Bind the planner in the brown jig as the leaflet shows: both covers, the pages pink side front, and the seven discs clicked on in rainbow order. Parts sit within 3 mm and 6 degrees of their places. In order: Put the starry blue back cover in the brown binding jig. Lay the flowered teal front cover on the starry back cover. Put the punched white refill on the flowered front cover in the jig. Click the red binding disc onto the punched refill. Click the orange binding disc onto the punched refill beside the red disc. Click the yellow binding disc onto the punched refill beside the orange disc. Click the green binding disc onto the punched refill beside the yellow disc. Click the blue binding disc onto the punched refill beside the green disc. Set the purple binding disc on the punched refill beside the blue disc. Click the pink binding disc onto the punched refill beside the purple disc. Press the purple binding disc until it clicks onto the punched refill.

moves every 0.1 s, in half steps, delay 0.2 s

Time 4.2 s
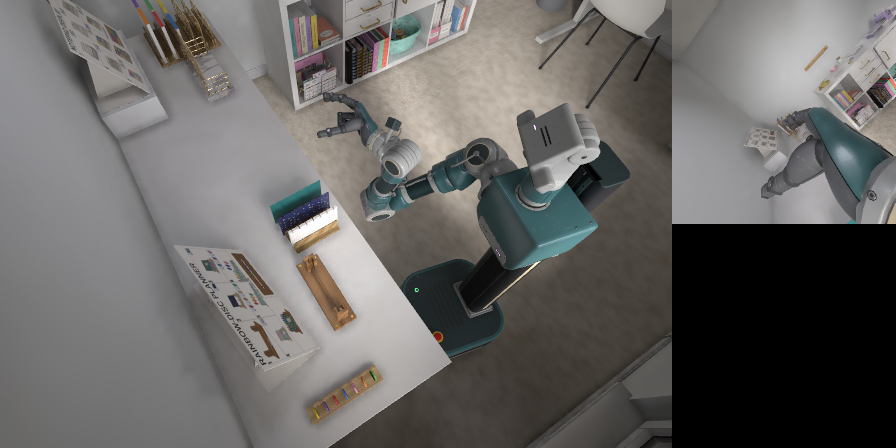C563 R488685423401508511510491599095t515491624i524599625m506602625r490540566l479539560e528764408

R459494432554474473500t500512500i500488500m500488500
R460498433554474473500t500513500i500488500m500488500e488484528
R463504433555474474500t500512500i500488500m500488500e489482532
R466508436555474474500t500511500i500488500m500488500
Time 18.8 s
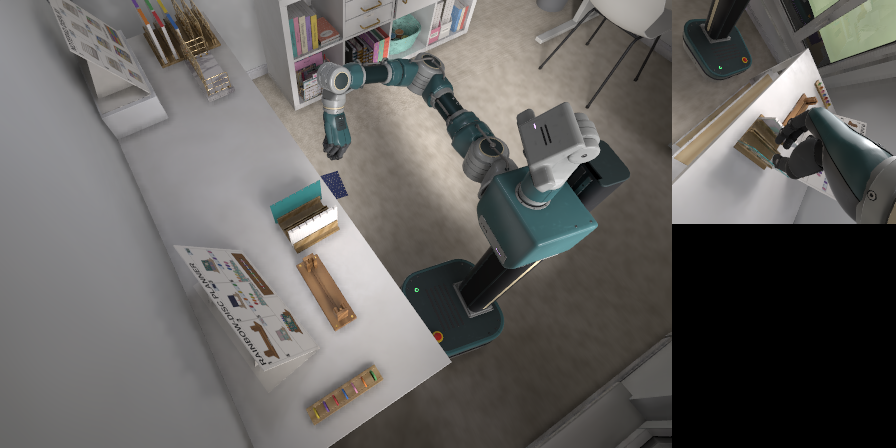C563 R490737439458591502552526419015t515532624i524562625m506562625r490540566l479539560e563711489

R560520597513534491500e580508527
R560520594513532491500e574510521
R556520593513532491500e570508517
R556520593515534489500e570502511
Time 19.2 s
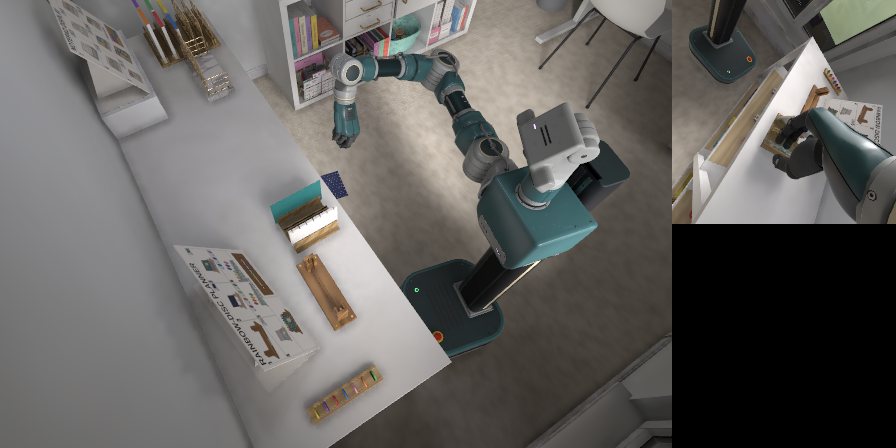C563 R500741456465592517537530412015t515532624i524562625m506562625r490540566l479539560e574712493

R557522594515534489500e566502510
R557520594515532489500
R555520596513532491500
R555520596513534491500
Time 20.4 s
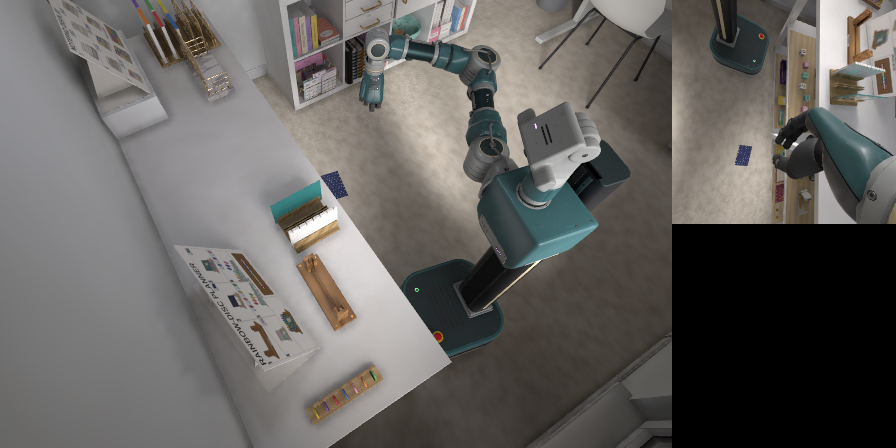C563 R527751504498588548494547412015t515532624i524562625m506562625r490540566l479539560e605711495

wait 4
R499500496
hold
hold
hold
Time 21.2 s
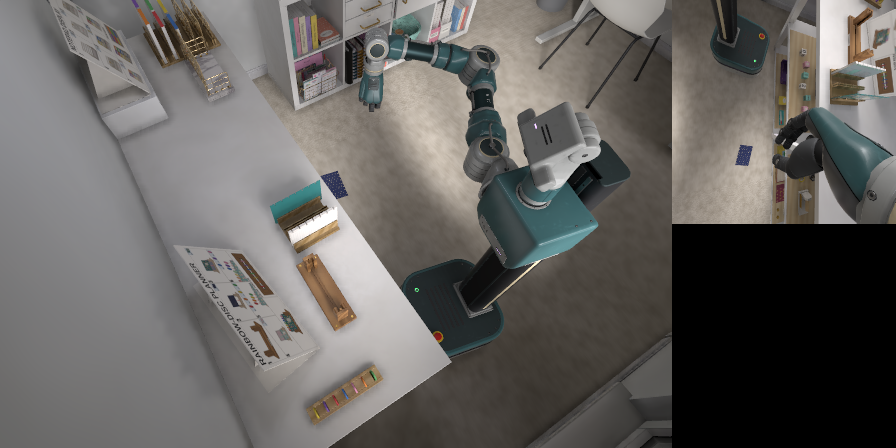C563 R527751504499588548495548412015t515532624i524562625m506562625r490540566l479539560e604711495

B500499500
B499495500
B499490500
B498484500
B498479500
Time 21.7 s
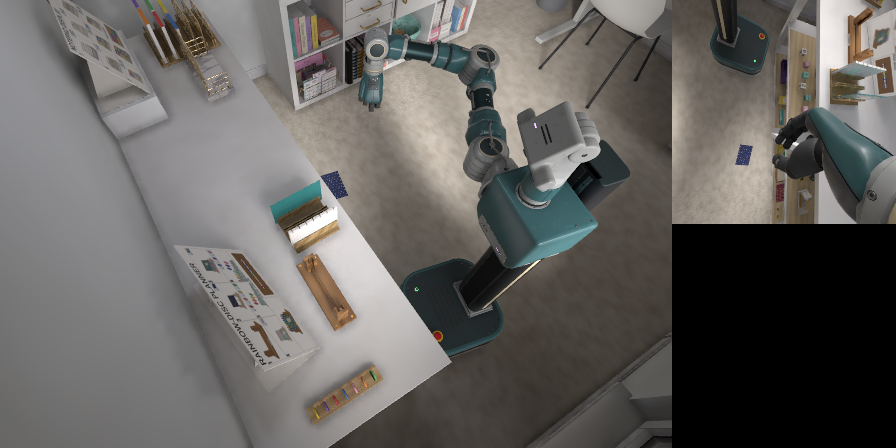C563 R527751504499588548495548412015t515532624i524562625m506562625r490540566l479539560e604711496

B498474500
B498469500
B497465500
B496462500
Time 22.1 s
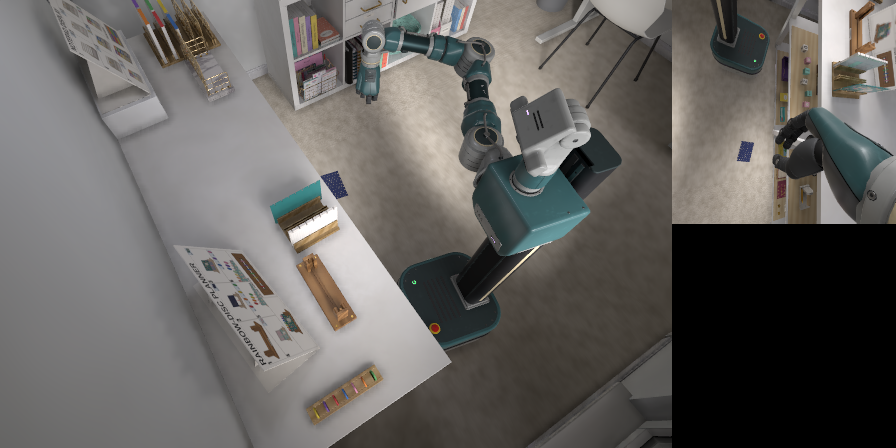C563 R524751514499588548495548412015t515532624i524562625m506562625r490540566l479539560e602711504

B496459500
B496456500
B496454500
B496453500
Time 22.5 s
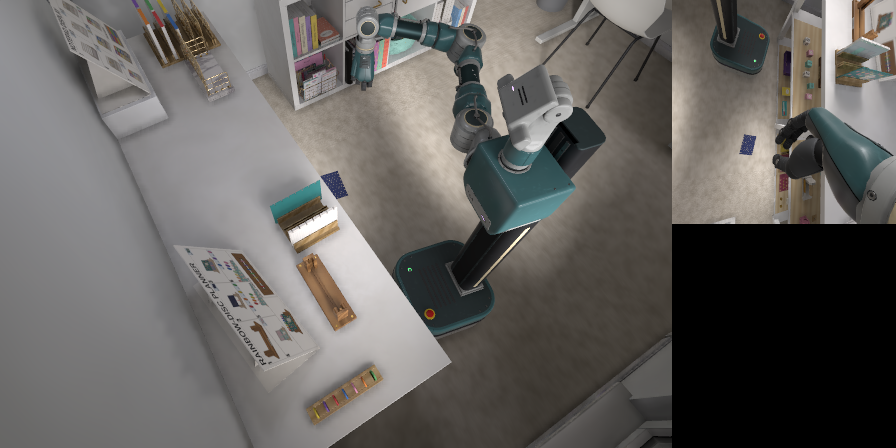C563 R521751531499588548495548412015t515532624i524562625m506562625r490540566l479539560e598711520

B496452501
B496451501
B496452500
B496453500
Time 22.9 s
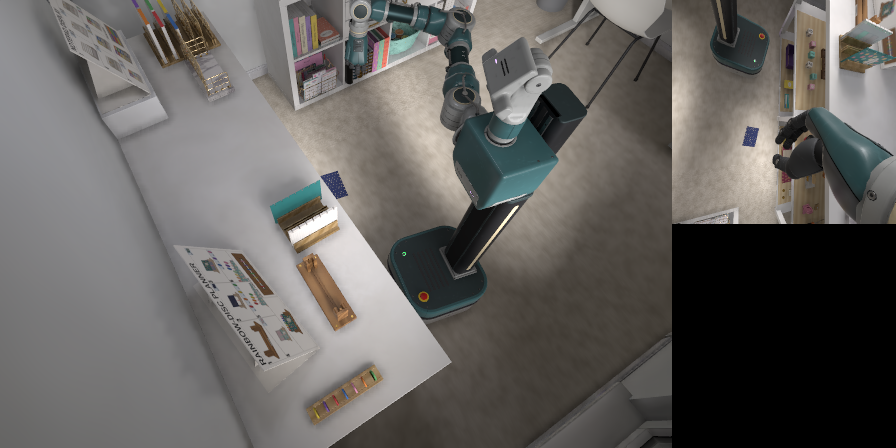C563 R516751551499588548495548412015t515532624i524562625m506562625r490540566l479539560e594711540

B496454500
B496456500
B496459500
B497462500
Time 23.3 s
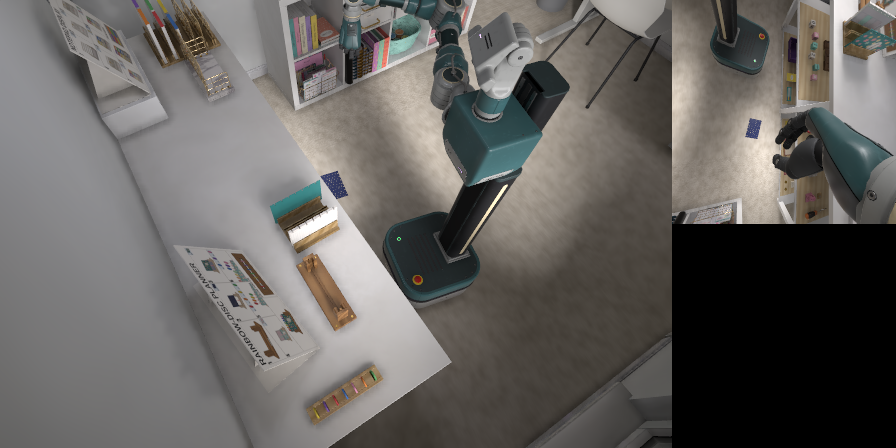C563 R511751571499588548495548412015t515532624i524562625m506562625r490540566l479539560e589711560

B497466500
B497470500
B497475500
B498479500
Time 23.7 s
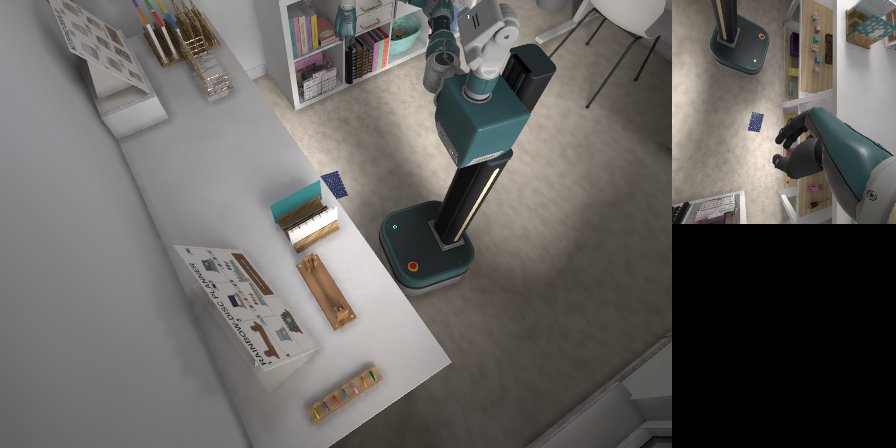C563 R507751586499588548495548412015t515532624i524562625m506562625r490540566l479539560e585711576

B499484500
B500490500
B500496500
hold
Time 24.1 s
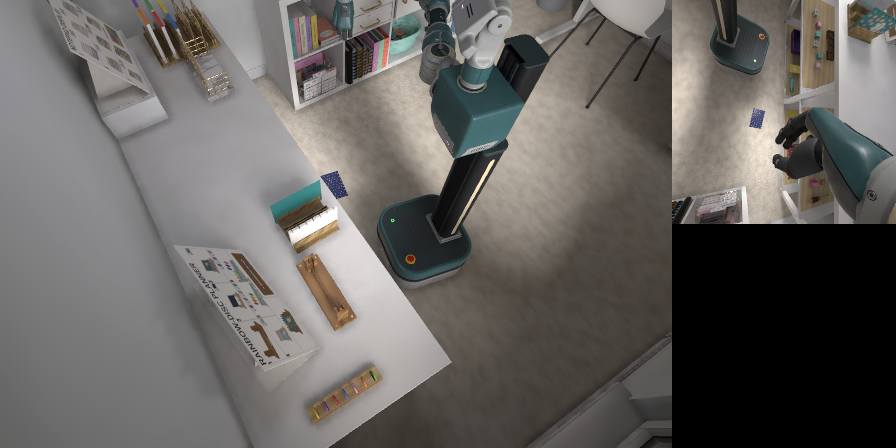C563 R505751595499588548495548412015t515532624i524562625m506562625r490540566l479539560e583711585

hold
hold
hold
R500500500
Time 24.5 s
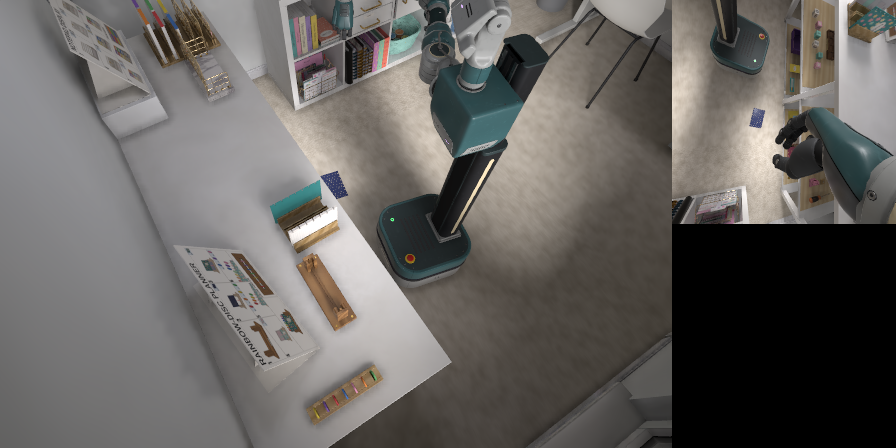C563 R505751595499588548495548412015t515532624i524562625m506562625r490540566l479539560e582711586

hold
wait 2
R500504497
R500510497e500512500
R501516499e497520500
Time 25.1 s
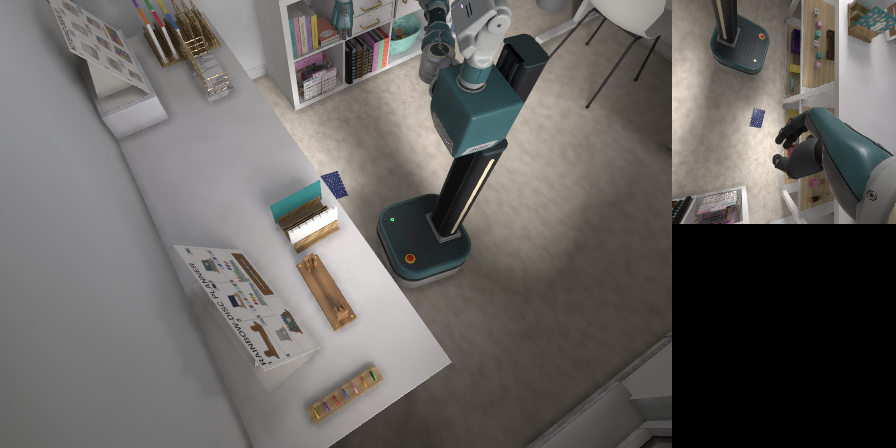C563 R505751595499588548495548412015t515532624i524562625m506562625r490540566l479539560e582711586

R501522499e497526500
R501528499
R500534497e500530500
R500542497e497546500
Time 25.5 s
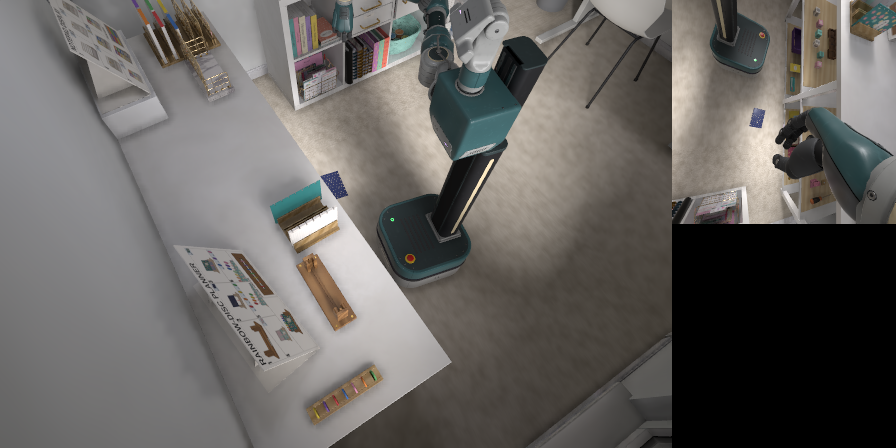C563 R505755595499588548495548412015t515532624i524562625m506562625r490540566l479539560e582714586

R500548497e497552500
R501550499e500546500
R501548499e500546500
R500544497e497546500
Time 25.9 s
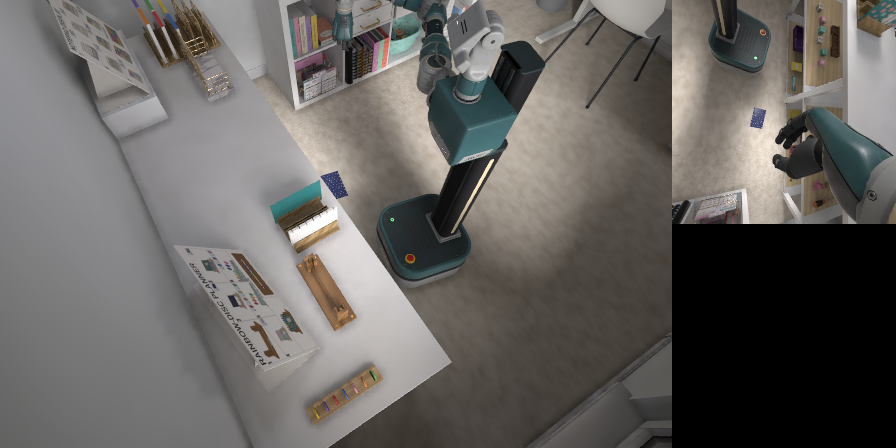C563 R505764595499588548495548412015t515532624i524562625m506562625r490540566l479539560e582722586

R500542497e497548500
R500544497e497548500
R501544499e497546500
R501546499e497546500
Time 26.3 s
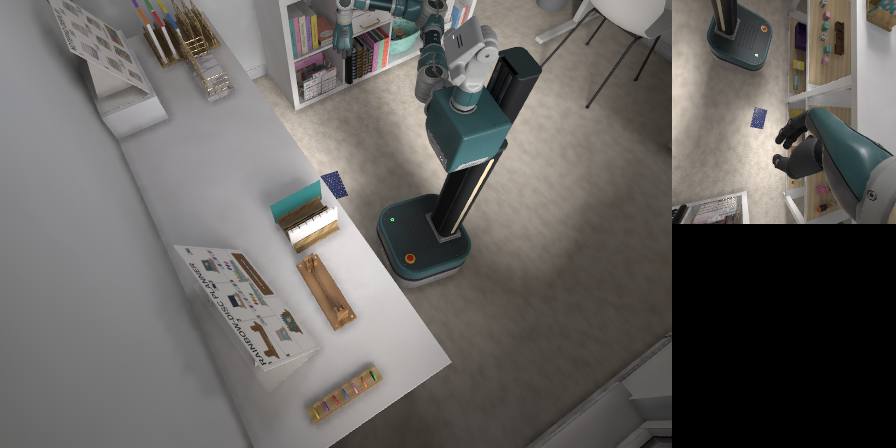C563 R505774595499588548495548412015t515532624i524562625m506562625r490540566l479539560e582732586

R501546499e497546500
R500546497e497546500
R500544497e497546500
R500544497e497546500
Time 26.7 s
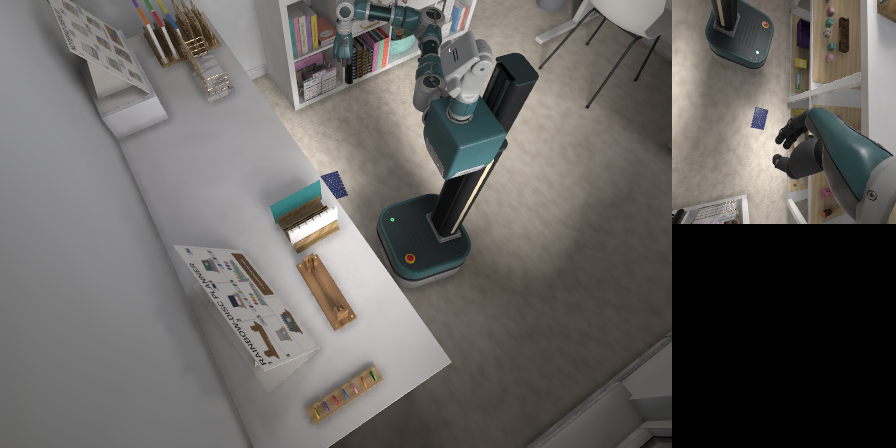C563 R505784595499588548495548412015t515532624i524562625m506562625r490540566l479539560e583742586

R500546497e497546500
R501542499e497546500
R501542499e497546500
R500544500e497546500
